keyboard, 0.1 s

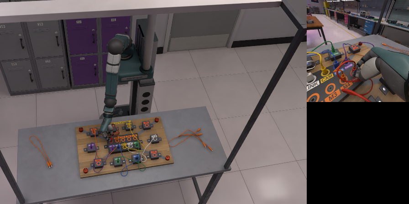R -97 1780 1145, 40 84 -37, -70 2 -71, 0, tips 13 36 124, 16 55 125, 7 45 63. Base. Camera 1846, 8 77 63, 100 -10 0

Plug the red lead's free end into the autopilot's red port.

> s1
